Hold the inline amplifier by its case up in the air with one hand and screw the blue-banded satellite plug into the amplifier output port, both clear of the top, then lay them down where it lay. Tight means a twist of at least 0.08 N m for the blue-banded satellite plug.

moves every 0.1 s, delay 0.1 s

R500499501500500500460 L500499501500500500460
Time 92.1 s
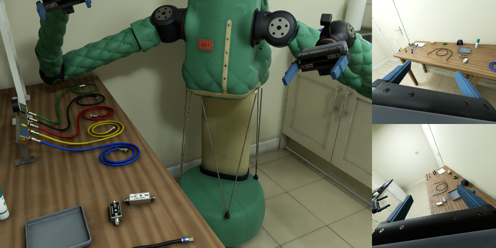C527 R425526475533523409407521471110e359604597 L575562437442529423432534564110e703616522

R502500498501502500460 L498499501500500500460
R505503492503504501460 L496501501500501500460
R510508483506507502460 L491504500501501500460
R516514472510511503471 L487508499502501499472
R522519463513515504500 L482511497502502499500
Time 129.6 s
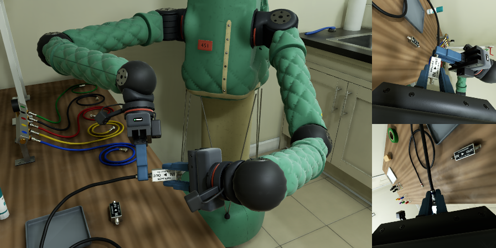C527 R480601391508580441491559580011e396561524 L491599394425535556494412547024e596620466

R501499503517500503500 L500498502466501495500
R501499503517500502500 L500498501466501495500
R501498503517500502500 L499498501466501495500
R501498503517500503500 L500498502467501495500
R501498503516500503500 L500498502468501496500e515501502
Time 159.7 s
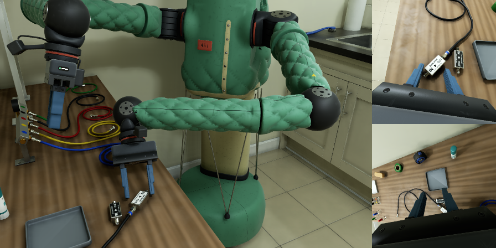C527 R435573401482591464455525586040e390528536 L473628413515574434402501478050e591585455

L503470509e499463495
L509465513
L516463518e512481499
L524460522e519468499
Re505504494 L529461525e523462500
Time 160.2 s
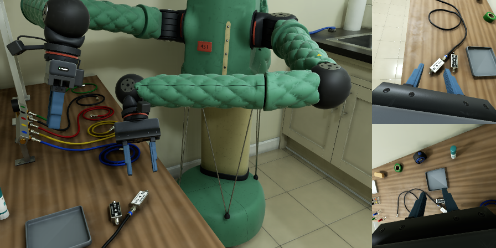C527 R434573401482592464455525586040e390528536 L475615418515574434402501478050e594568452

L530465524500500500500e523459502
L526467521e520465503
L519474516e513475503
L512485510e507485502
L506494505
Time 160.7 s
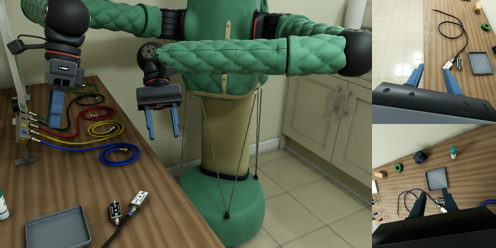C527 R434573401482591464455525586040e390528536 L489597429514574434402500479050e607547453

hold
hold
hold
hold
hold
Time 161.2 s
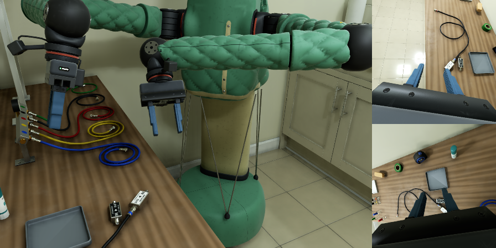C527 R435573401482591464455525586040e390528536 L491595431515574434402500478050e608545454

hold
hold
hold
hold
hold
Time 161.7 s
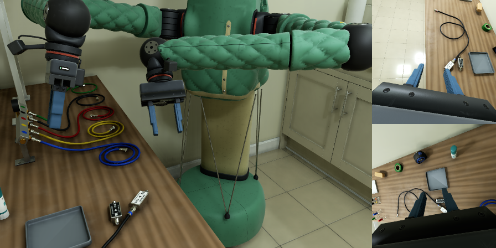C527 R435573401482591464455525586040e390528536 L491595431515574434402500478050e608545454

done
